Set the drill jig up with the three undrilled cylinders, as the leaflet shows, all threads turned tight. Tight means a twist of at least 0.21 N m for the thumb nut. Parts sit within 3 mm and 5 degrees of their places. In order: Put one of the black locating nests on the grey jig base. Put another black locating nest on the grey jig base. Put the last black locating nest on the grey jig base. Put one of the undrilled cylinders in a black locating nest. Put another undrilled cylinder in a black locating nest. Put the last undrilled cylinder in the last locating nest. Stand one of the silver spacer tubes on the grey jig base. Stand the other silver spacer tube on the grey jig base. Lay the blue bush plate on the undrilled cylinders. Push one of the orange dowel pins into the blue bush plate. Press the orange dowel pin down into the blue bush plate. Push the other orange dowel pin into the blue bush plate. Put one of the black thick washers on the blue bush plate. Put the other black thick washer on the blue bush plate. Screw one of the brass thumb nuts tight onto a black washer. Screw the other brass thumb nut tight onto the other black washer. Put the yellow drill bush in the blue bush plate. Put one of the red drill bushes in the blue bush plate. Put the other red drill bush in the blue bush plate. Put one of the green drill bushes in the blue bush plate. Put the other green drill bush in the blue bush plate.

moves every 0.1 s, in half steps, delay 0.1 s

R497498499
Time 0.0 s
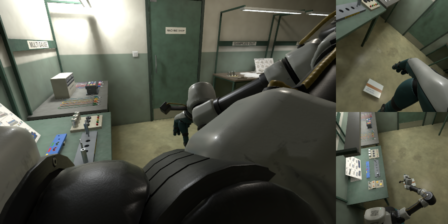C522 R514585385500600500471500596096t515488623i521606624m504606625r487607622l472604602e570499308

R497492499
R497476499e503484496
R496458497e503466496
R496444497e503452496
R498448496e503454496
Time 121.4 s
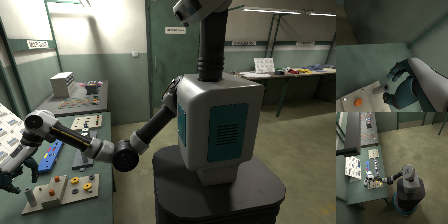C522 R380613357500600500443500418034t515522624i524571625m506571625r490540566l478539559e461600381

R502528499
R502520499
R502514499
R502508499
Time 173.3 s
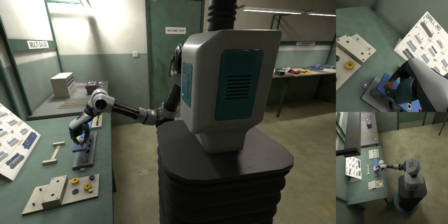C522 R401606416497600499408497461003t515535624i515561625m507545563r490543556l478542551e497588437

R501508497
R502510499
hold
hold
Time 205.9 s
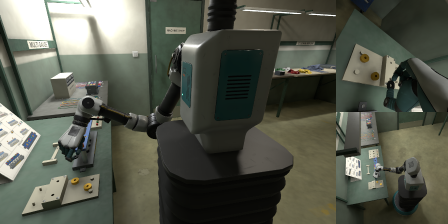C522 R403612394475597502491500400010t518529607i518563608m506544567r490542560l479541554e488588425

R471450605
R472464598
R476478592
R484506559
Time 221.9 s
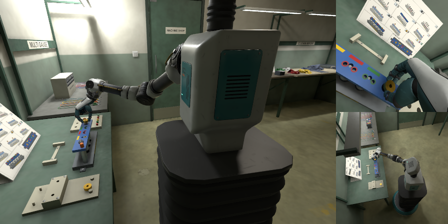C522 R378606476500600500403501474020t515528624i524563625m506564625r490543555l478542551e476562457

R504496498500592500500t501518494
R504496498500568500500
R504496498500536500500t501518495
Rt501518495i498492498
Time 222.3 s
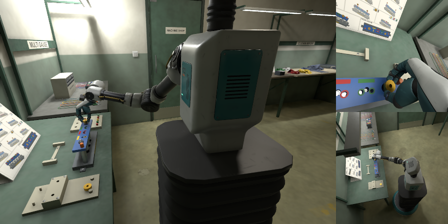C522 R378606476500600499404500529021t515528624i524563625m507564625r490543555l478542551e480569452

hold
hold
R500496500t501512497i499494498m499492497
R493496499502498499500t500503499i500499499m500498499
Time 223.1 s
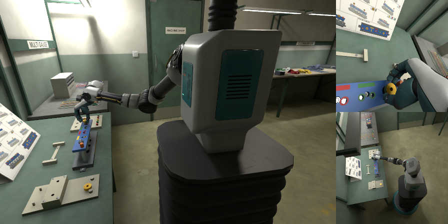C522 R376607475501600500404501527030t514520625i524565625m506566625r490543555l478542551e476569449

R460496518501468502500i500504500m500504500l500499503
R480496537501468502500t496508499r500499506l501499504
R513494540501468502500t493508499l500500503
R542494531503468501500t489504500r500500502l500500503
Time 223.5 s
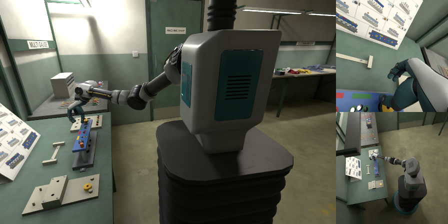C522 R367607475501600499400501506037t524520624i524572625m506572625r490541560l478541554e465561445

R555498502501468502500t490497501r500500502l501499503
R548498476500468500500t493491502r500500502l501499503
R531498454500470500500t498489502r500500502l501499502
R511496446500472500500t502491501r500500502
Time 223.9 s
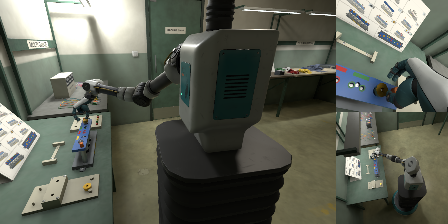C522 R375607479501600500401501486030t509527623i524572625m506573625r490541564l478540559e472561454

R488496452t505494501
R468496467498492501500t507499501r500499501
R454498489t507504500
R452498510t505510500
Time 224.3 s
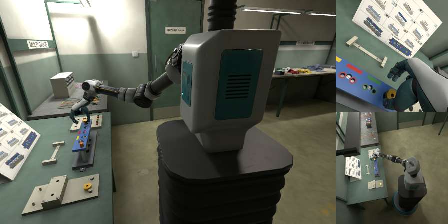C522 R375607472501600500404501474045t510512625i524572625m506573625r490541566l479539560e471562451

R472496534t500514499
R500496549t493514499
R528496549503500501500t491510499
R548498530t488500500
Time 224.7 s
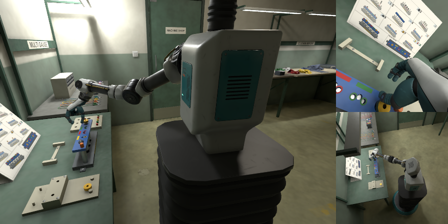C522 R368607474500600499404500473031t525526624i524572625m506573625r490540566l479539560e461555447

R551498500t490492501
R544498476t494485503
R524498457t500482503
R505498451t506486502
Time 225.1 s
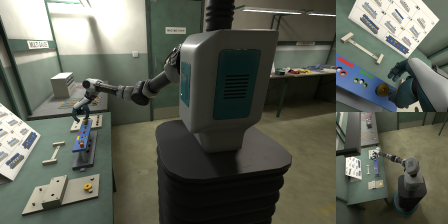C522 R374607478500600500404500473024t508534621i524572625m506573625r490540566l479539560e471560454

R480496459t509493501
R461498475t509500501
R453496503t507504501
R457496526t503509500
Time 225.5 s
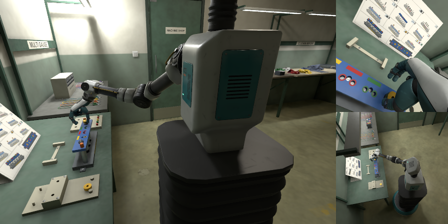C522 R373607470501600500404501473047t515510625i524572625m506573625r490540566l479539560e469562450

R485496543t497512500
R517496548t490512499
R542498540t487506499
R552498519t488496500
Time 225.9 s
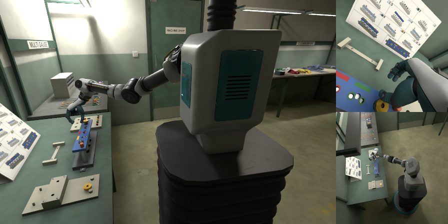C522 R368607475501600499404500474029t525528623i524572625m506573625r490540566l479539560e461554447

R549500491t490488502
R539500470t495480504
R517500454t501478504
R496502451t509483503
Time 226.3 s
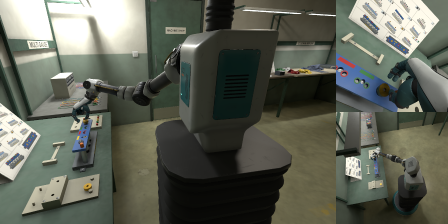C522 R375606477500600500404500473028t504529622i524572625m506573625r490540566l479539560e472561454

R471498463t511493502
R455498486t508500501
R457496517t505505500
R470496539t501509500
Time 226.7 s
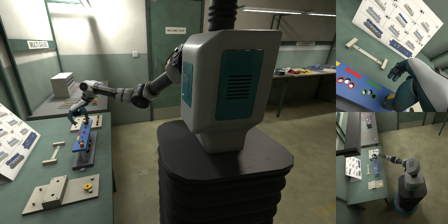C522 R372607470501600500404501473049t517508625i524572625m506573625r490540566l479539560e468561449

R501496548t494511500
R530496548t487511500
R549498532t484503500
R555500508t486493501
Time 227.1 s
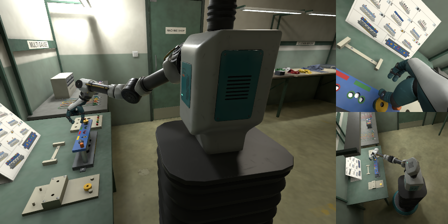C522 R368607475500600499404500474028t526529623i524572625m506573625r490540566l479539560e462555447

R548500483t488483502
R536500465t494476504
R513502454t502472505
R491506455t508477504
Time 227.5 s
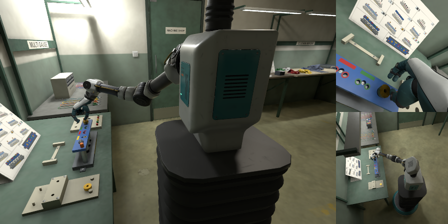C522 R374606477500600500404500474021t504536620i524572625m506573625r490540566l479539560e473561454

R467510474t513485503
R455512495t515493502
R464512522t516501501
R485512538t514511501
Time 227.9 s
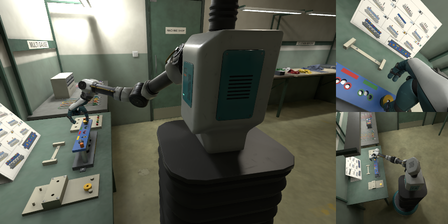C522 R370606471501600501404501473055t508502624i524572625m506573625r490540566l479539560e465559448

R515512539t508520501
R534512528t500523500
R542512508t495524499
R539512488t493520499
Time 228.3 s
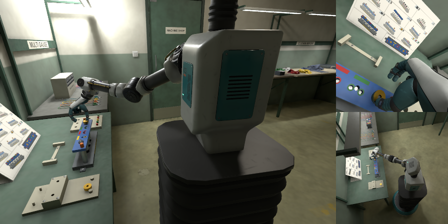C522 R371605477502600500404502473048t527509624i524572625m506573625r490540566l479539560e463554449

R527514469t491514499
R513514458t493509499
R490512458t497505500
R473512462t502503500
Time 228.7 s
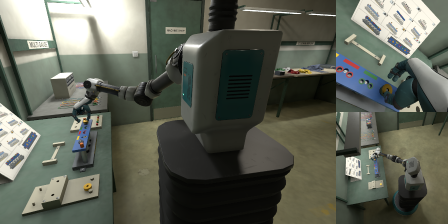C522 R376606476501600500404501473032t515526623i524572625m506573625r490540566l479539560e472561453

R454512478t507505500
R450512498t510510500
R467512519t511518499
R492512533t508527498
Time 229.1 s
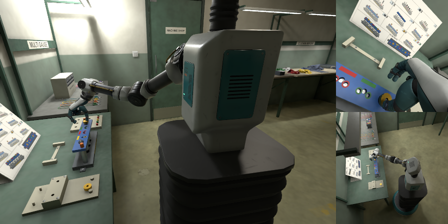C522 R371606473502600501404502474052t511505625i524572625m506573625r490540566l479539560e463557447

R516512532t504533497
R533512522t499535496
R534514497t495532495
R531514481t493527495
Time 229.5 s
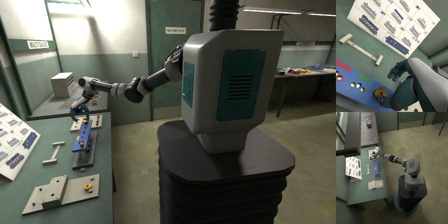C522 R373605478502600500404502474041t525516625i524572625m506573625r490540566l479539560e464555450

R524516481t492520495
R523516489t494515496
R515514495t496509498
Rt498503500
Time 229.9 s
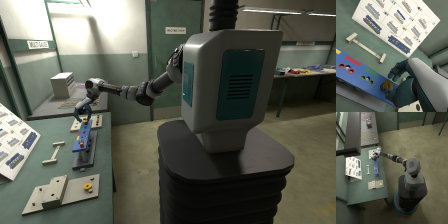C522 R378606477501600500404501473022t516535621i524572625m506573625r490540566l479539560e474561456

Rt499498501
Rt499494502
Rt500492502
R505512497t500489503
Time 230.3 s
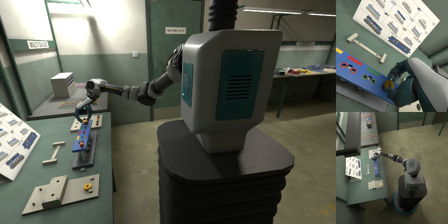C522 R379606476500600500404500473021t514536621i524572625m506573625r490540566l479539560e476561457

R513510498t500487503
R520506499t501484503
R525500501t501481504
R520488499t501488502
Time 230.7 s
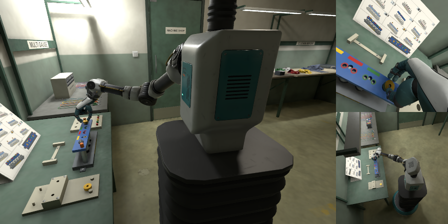C522 R380606476501600500404501473029t514529623i524572625m506573625r490540566l479539560e478562458

R515476499t501499500
R506474499t500503499m500494499
R497478499i499497500m500492498
R489488496t500502500i500499500
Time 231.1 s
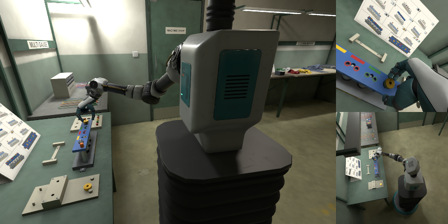C522 R381605476500600500404500473041t515519625i524573625m506576626r490540566l479539560e481561461

R485496496m500499500
R487504495m500502500
R495512498i500501500
R501516497m500501500
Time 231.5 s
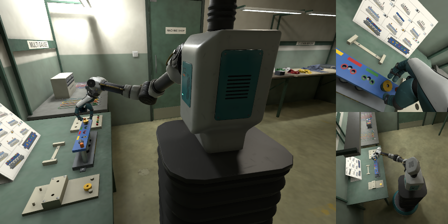C522 R379604476501600500404500473035t515521624i524572625m506571625r490540566l479539560e477561458

R505518497
R504514498
hold
hold
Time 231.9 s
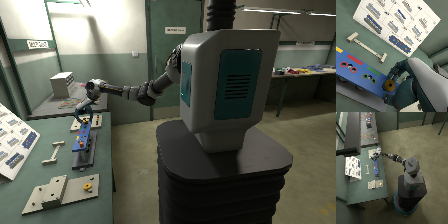C522 R379608476501600500404501473036t515521625i524572625m506572625r490540566l479539560e476562457

R503496496
hold
Rt500502500
R504496498500496500500t501506499i500498500m500498500r500500499l500500499
R504496498500490500500t500501500i500501500m500501500r500501500l501500500
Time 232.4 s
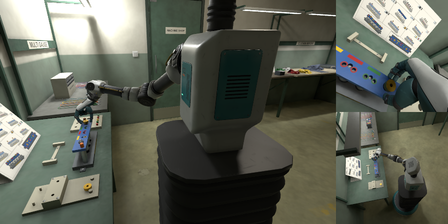C522 R379608476501600500404500473036t515521625i524573625m506572625r490540566l479539560e476562456

R502496499500468500500i500499500m500499500
R502496499500446500500l500500501
R501494497500450500500
R502494495500472500500
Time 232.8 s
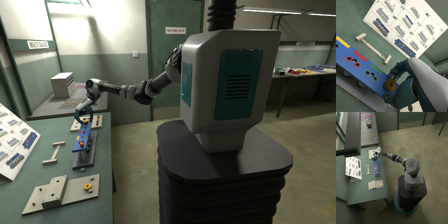C522 R379608477501600500410501455033t515523624i524572625m506571625r490541566l479539560e471558455

hold
Rr500499500
hold
hold
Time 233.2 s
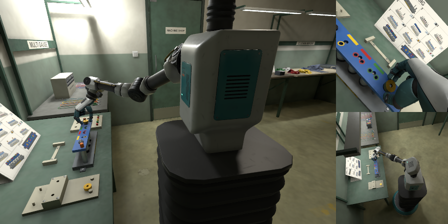C522 R378608476501600500417501445033t515523624i524571625m506571625r490541566l478539560e466555453

R504496498501502502500t500503500i500498500m500498500
R503496496501504502500t500505500i500496500m500496500
R505496497500506500500t500505500i500496500m500496500
Rt500505500i500496500m500496500
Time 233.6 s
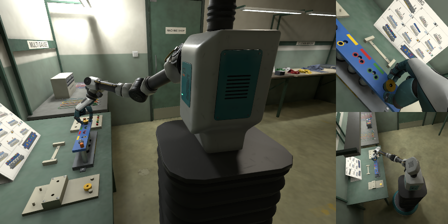C522 R378608476500600500416500446028t515525625i524569625m506569625r490540566l478539560e467555454

R504494498500504500500t500505500i500496500m500499500
R503496496500508500500t500501500i499500500
R504496498500526500500t501513496i499495498m500494498r500501498l501500498
R504496498500544500500t503525490i498489496m499488495r500500497l501500497
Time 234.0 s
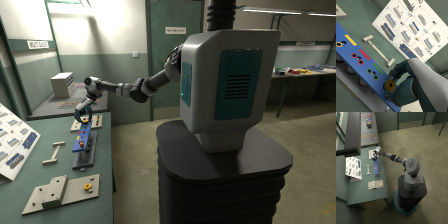C522 R379608476501600500414501449024t515528625i524566626m506567625r490540566l478539560e468556454

R504496498501556502500t503525491r500500497
R503494496501558502500i499488497m500488496r500500497l501500497
R503494496500558500500t502523492m500488496r500500497
R501494497500558500500r500500497l501500498
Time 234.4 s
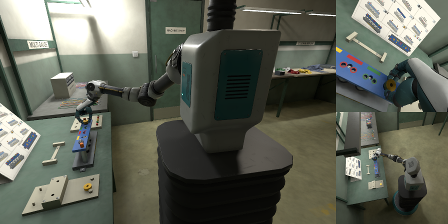C522 R379608476501600500402500480021t515530624i524566625m506567625r490540563l479539557e477563456

R501494497500558500500t502524491m499487495r500500497l500500498
R504494498500554500500
R504494498500536500500t502526490i498488496r500501497l500500498
R502494499t503526490m500487495l500501498
